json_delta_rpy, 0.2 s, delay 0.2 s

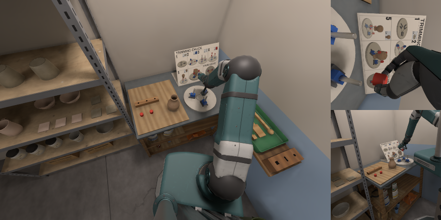R 747 -10 176, 49 -51 -71, 72 70 0, 12, tips 15 28 125, 16 65 126, 7 45 62. Camera 8 184 869, 52 9 -85, 17 -99 0

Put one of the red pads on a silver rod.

{"arm": {"position": {"x": 0.6, "y": -1.7, "z": -3.5}, "grip": 0.00, "thumb": {"thumb_x": 1.1, "thumb_y": 0.4, "thumb_z": -0.2}, "index": {"index_x": -1.0, "index_y": 0.8, "index_z": 0.1}}}
